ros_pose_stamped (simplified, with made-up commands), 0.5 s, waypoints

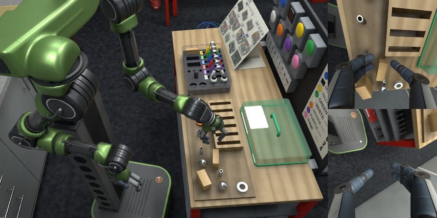R 170 -225 957, 35 -2 -94, 94 -4 35, 40, tips 0 -29 145, 12 28 146, -12 28 146. L 470 55 966, 10 1 -100, 97 21 10, 36, tips 0 27 145, 12 -26 147, -12 -26 147. Base. Camera 468 -673 2077, -18 60 -78, 98 21 -6
right_pose: {position: {x: 0.1700, y: -0.2254, z: 0.9572}, orientation: {x: 0.712, y: 0.679, z: 0.122, w: 0.128}}
right_gripper: {position: 0.0397}
right_thumb: {thumb_x: 0.0000, thumb_y: -0.0291, thumb_z: 0.1453}
right_index: {index_x: 0.0115, index_y: 0.0277, index_z: 0.1463}
right_middle: {middle_x: -0.0115, middle_y: 0.0277, middle_z: 0.1463}
left_pose: {position: {x: 0.4700, y: 0.0554, z: 0.9661}, orientation: {x: 0.628, y: 0.776, z: 0.035, w: 0.034}}
left_gripper: {position: 0.0360}
left_thumb: {thumb_x: 0.0000, thumb_y: 0.0269, thumb_z: 0.1454}
left_index: {index_x: 0.0115, index_y: -0.0261, index_z: 0.1466}
left_middle: {middle_x: -0.0115, middle_y: -0.0261, middle_z: 0.1466}
base: {forward: 0.0000, left: 0.0000, turn_left: 0.000}

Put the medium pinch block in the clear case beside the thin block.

right_pose: {position: {x: 0.1703, y: -0.2258, z: 0.9570}, orientation: {x: 0.712, y: 0.679, z: 0.122, w: 0.128}}
right_gripper: {position: 0.0398}
right_thumb: {thumb_x: 0.0000, thumb_y: -0.0289, thumb_z: 0.1449}
right_index: {index_x: 0.0115, index_y: 0.0280, index_z: 0.1464}
right_middle: {middle_x: -0.0115, middle_y: 0.0280, middle_z: 0.1464}
left_pose: {position: {x: 0.4895, y: -0.0060, z: 0.9493}, orientation: {x: 0.665, y: 0.745, z: 0.037, w: 0.034}}
left_gripper: {position: 0.0356}
left_thumb: {thumb_x: 0.0000, thumb_y: 0.0268, thumb_z: 0.1456}
left_index: {index_x: 0.0115, index_y: -0.0264, index_z: 0.1465}
left_middle: {middle_x: -0.0115, middle_y: -0.0264, middle_z: 0.1466}
base: {forward: 0.0001, left: -0.0001, turn_left: 0.000}
